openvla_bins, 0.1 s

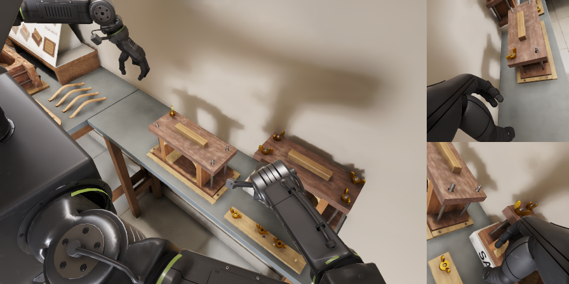R 112 120 709, -6 66 74, 24 -71 66, 21, tips 12 16 105, 13 62 105, 6 37 62, -8 34 55, -18 33 50. L -263 -221 905, -28 64 72, -96 -23 -16, 40, tips 13 -13 104, 20 -65 105, 5 -66 105, -9 -34 55, -18 -33 50. Base. Camera 761, 3 -67 -74

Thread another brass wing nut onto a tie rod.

138 143 128 128 124 125 66 128 128 128 128 128 128 128 128 128 128 128 128 128 128 128 128 128 128 128 128 128 128 128 128 128 128 128 128 128 128 128 128 128 128 128 128 128 128 128 128
